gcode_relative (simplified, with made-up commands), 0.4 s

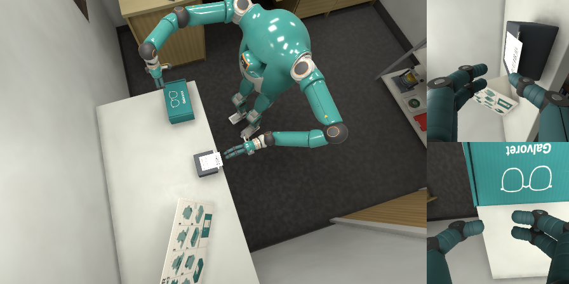R 590 -227 183, 0 -1 -100, 40 92 -1, 33, tips 0 -26 130, 12 24 130, -12 24 131. L 543 310 112, 96 -26 -10, -10 4 -99, 29, tips 0 24 145, 12 -22 147, -12 -23 147. Base. Camera 737 462 1145, -17 -24 -96, -80 60 -1

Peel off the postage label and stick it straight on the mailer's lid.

T1 G91 G1 X0.0 Y0.0 Z0.0 A0.0 B0.0 C0.0 S32.8
T2 G91 G1 X16.0 Y-9.4 Z-32.0 A0.0 B0.0 C0.0 S23.7
T2 M100 (thumb) 0.0 -2.2 -1.3
T2 M100 (index) 0.0 2.0 -0.5
T2 M100 (middle) 0.0 1.3 0.1
